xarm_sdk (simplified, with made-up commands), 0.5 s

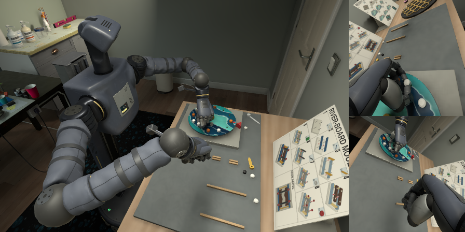R 506 -211 186, 0 0 -100, 34 94 0, 0, tips 21 44 80, 17 48 124, 6 44 75, -10 40 66, -23 39 60. L 461 94 70, -9 -5 -99, -51 86 0, 4, tips 18 -33 106, 18 -60 108, 6 -44 67, -10 -42 59, -22 -41 54. Base. Camera 609 -623 742, -28 72 -64, 95 32 -5
right.set_servo_cartesian([506.4, -211.5, 185.9, -179.9, -0.1, 160.3])
right.set_gripper_position(0)
right.move_thumb(21.1, 44.4, 80.1)
right.move_index(17.2, 47.7, 124.5)
right.move_middle(6.0, 43.6, 74.7)
right.move_ring(-10.2, 40.2, 66.4)
right.move_little(-22.5, 39.2, 59.7)
left.set_servo_cartesian([461.3, 93.9, 70.1, -180.0, -5.8, -149.4])
left.set_gripper_position(32)
left.move_thumb(17.8, -33.0, 106.0)
left.move_index(18.4, -59.6, 107.8)
left.move_middle(6.4, -43.6, 66.8)
left.move_ring(-9.9, -41.6, 59.3)
left.move_little(-21.7, -40.7, 53.8)
base.move(0.0, 0.0, 0.0)

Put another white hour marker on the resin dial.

right.move_thumb(21.0, 44.5, 79.9)
right.move_index(17.3, 47.4, 124.4)
right.move_middle(6.0, 43.6, 74.6)
right.move_ring(-10.2, 40.2, 66.3)
right.move_little(-22.5, 39.2, 59.6)
left.set_servo_cartesian([462.5, 95.0, 60.4, -180.0, -5.8, -149.4])
left.set_gripper_position(10)
left.move_thumb(17.7, -34.1, 105.0)
left.move_index(18.2, -56.4, 106.6)
left.move_middle(6.4, -43.6, 67.0)
left.move_ring(-9.9, -41.7, 59.5)
left.move_little(-20.8, -40.5, 53.1)
